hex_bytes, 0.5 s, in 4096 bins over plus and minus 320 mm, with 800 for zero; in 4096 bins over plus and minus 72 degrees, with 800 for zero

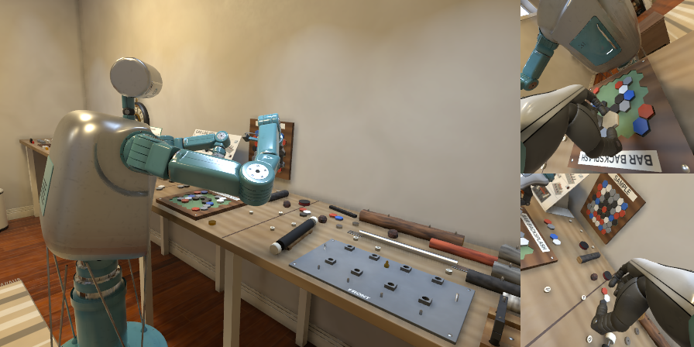R 65 257 1125, 2 100 4, 40 -4 91, 23, tips 17 21 106, 16 73 107, 6 44 74. L -217 372 1379, -1 100 -4, 25 4 97, 16, tips 17 -25 107, 17 -67 108, 6 -45 63. Base. Camera 446, 1 22 97, 100 -5 0

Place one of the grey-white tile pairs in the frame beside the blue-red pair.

800800800800800800C1C8008008008008008008008008007FC7F5868800800800FE28008008008008008008008008007FF802800
